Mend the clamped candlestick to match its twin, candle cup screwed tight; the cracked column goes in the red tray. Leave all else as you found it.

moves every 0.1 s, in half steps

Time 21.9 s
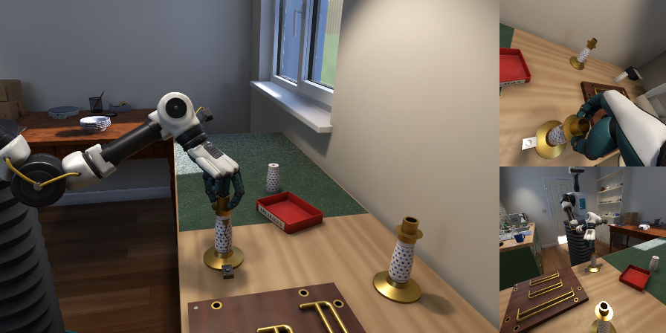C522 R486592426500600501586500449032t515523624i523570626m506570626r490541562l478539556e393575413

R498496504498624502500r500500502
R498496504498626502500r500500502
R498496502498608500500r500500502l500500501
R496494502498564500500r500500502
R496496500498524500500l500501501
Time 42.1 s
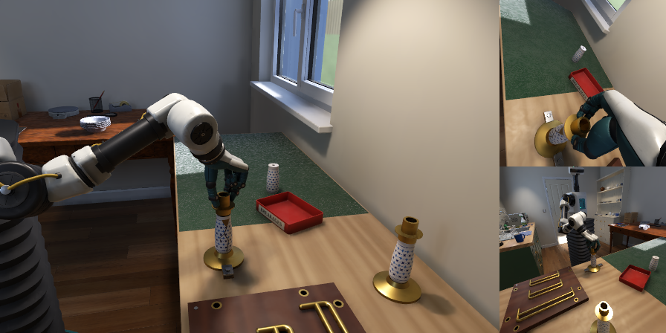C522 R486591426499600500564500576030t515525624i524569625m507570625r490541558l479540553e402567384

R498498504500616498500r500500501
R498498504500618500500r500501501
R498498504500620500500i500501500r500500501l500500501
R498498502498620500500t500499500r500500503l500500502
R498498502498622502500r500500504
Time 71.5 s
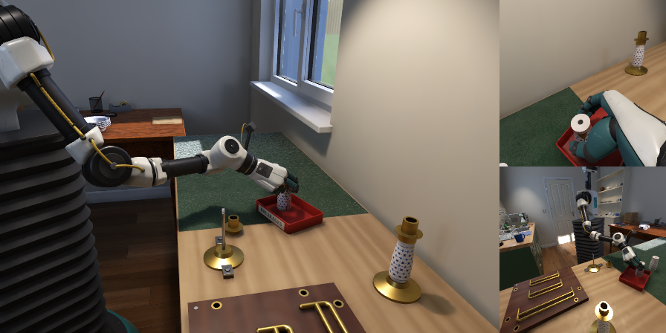C522 R530611489545570556580497440053t514512625i524578626m506581626r490542558l478541553e417578439

Ri500511500m500508499r500498506l501498505
hold
Rm500498500l500500502
Rr500500502l500500502
Rr500500502
R496492498r500500502
R492486492r500500502l500500502
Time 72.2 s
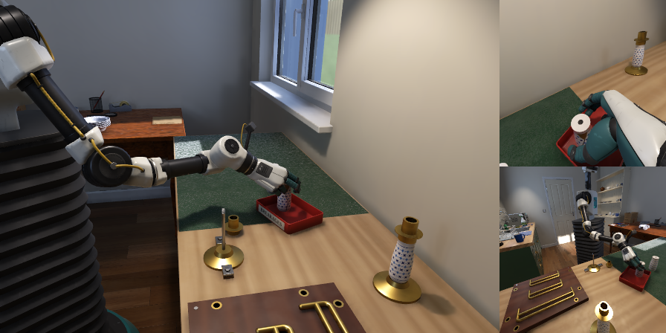C522 R529610488545570556580497440061t514509624i524585625m506584625r490540564l478539558e416578439

R486478486r500500502
R478470482
R470466484500502500500l501500501
R464470506500506500500
R462484536500510500500
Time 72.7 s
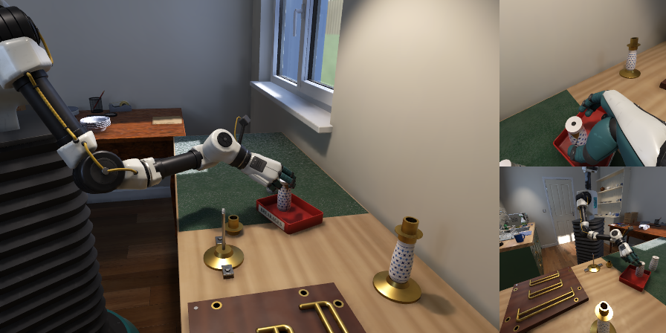C522 R524604486546570556579497439061t514509624i524585625m506584625r490541566l479539560e414579433

R459502574504514498500
R459516598506514498500
R461522604508514496500
R467522594508510496500
R475516568508508496500
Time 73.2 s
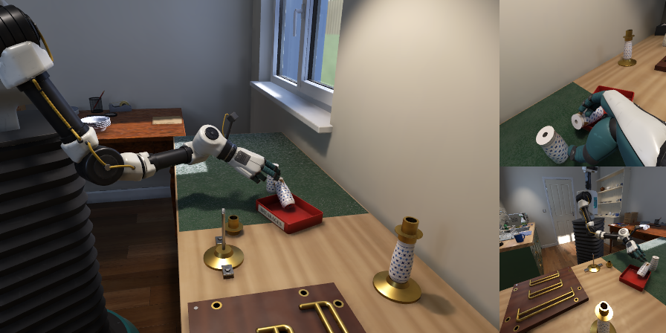C522 R516608507553566553572499430061t514509624i524585625m506584625r490541566l479539560e406582454

R482508542506504498500
R490502520504502498500
hold
hold
hold
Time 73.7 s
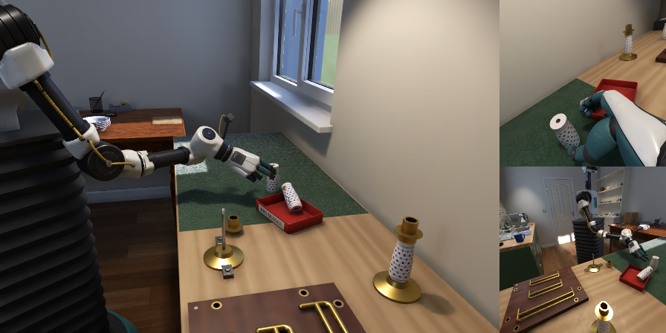C522 R514610513555564554570500429061t514509624i524585625m506584625r490541566l479539560e405581458

R502502504
R510510512
R520522524
R528530532
R528534532
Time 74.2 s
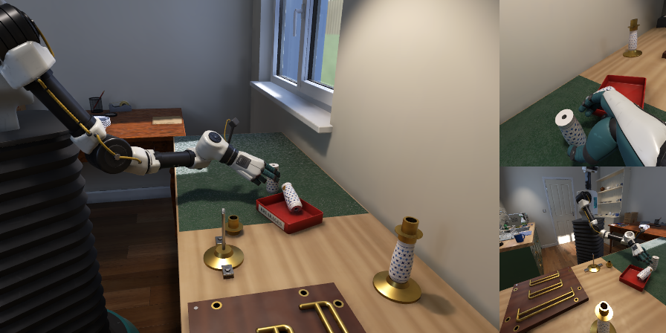C522 R519615517555564554570500429061t514509624i524585625m506584625r490541566l479539560e409578463

R526528528
R516518518
R508508510
hold
hold
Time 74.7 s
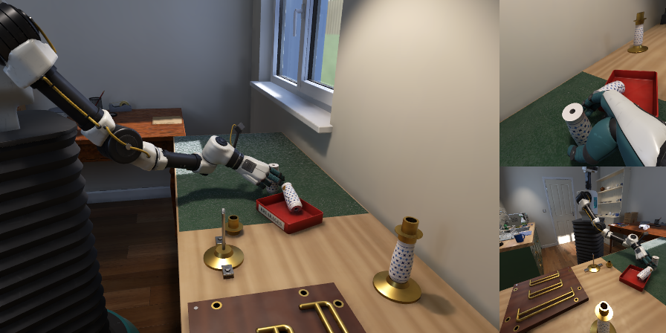C522 R522619521555564554570500429061t514509624i524585625m506584625r490541566l479539560e414573468

R498496500
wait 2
Rt501512500i500488500m500488500
hold
Rt500511500i500488500m500488500
Rt500510500i500488500m500489500
